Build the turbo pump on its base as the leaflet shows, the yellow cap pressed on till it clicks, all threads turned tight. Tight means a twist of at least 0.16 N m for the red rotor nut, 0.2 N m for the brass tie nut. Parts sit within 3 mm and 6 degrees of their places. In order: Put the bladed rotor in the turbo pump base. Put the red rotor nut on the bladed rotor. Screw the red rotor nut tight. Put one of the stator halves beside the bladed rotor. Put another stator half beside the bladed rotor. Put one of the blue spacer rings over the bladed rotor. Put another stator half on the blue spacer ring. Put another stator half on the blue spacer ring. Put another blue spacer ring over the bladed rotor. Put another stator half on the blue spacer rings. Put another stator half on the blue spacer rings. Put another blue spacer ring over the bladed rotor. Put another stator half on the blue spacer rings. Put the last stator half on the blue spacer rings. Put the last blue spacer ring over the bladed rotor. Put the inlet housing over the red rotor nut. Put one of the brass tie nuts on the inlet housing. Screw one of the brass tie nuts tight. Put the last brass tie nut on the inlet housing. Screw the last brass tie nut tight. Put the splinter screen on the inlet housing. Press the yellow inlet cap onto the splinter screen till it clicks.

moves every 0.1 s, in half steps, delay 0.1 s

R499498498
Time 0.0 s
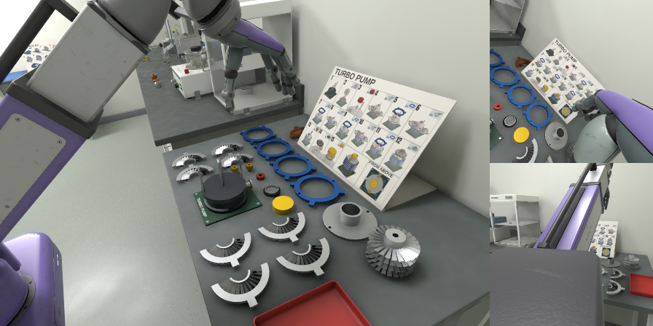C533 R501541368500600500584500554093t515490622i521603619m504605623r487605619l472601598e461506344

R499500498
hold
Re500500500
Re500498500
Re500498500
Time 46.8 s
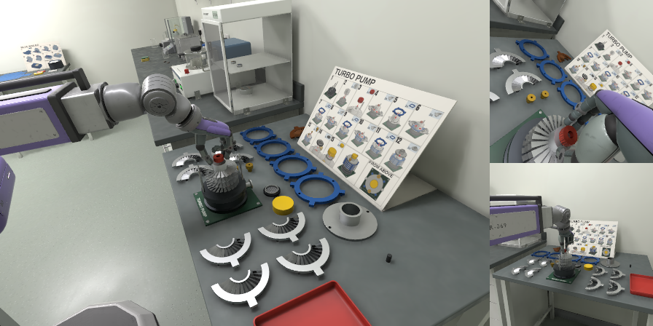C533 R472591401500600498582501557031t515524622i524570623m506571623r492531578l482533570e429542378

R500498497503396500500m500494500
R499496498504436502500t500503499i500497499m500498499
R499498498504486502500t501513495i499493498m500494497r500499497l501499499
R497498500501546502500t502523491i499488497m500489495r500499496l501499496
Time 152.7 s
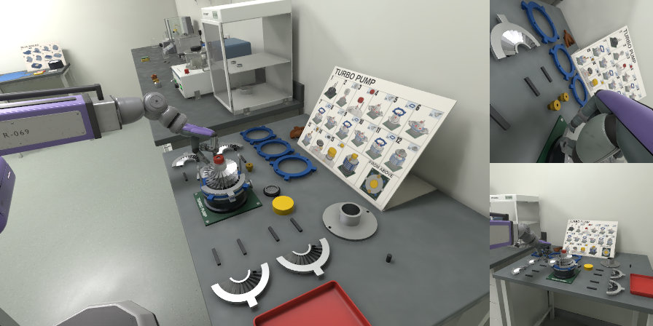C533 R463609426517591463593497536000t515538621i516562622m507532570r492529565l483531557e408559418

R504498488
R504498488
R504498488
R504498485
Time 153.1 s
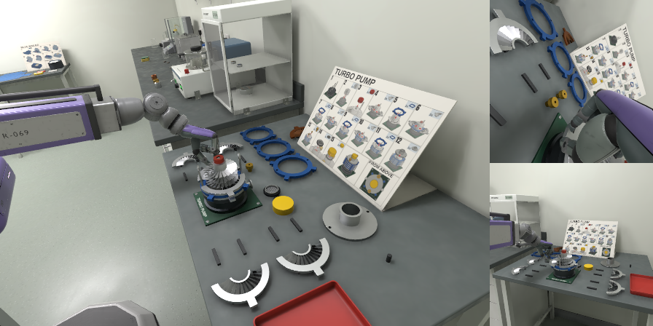C533 R463609423517591463593497536000t515538621i516562622m507532570r492529565l483531557e409559416

R505500487
R505500487
R505498487
R502498486
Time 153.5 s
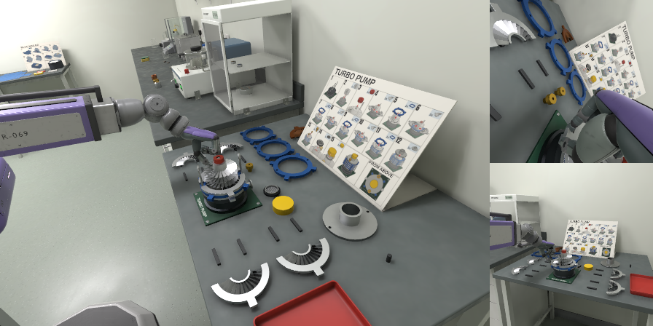C533 R464610421517591463593497536000t515538621i516562622m507532570r492529565l483531557e410559414

R502498486
R504498488
R505498487
hold
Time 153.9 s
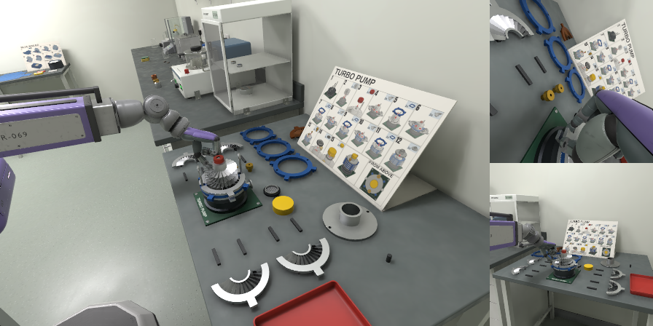C533 R465609419517591463593497536000t515538621i516562622m507532570r492529565l483531557e410559412

hold
hold
Rt503523489i504474490r500500499
R500498500t500502499i500498499r500500499l501500500
Rt500499500i499500500r499500500l499500500
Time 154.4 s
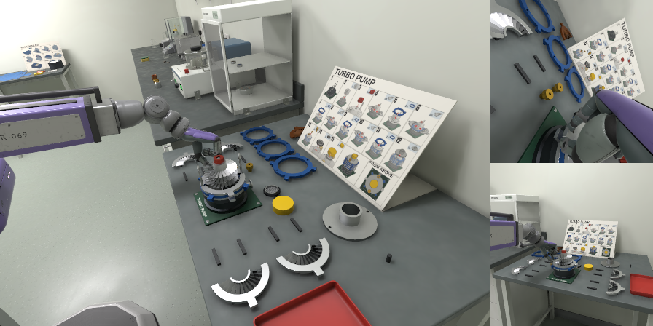C533 R465609418517591463593497536000t516537621i518562622m507532570r492529565l483531557e411559411

Ri499500500r499500500l500500501
Rt500500499i499500500r500500499l500500501
R499500498t500500499r501500500l501500500
Rt500496499i499503500
Rt500489500i500508500m500502505r500500504l501499505
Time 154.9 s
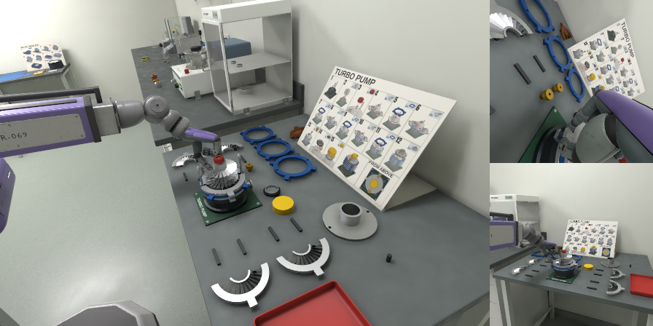C533 R466609418517591463593497536000t516535621i515564623m507532570r492528565l483531557e411559411

Rt500490501i500509500m500501507r499502509l500499507
Rt500494501i500505500m499502512l499501507
R496492508t500499501i499500500m499502507r499501505l500501505
R489480522i500497500m500503505r500501505l500502507
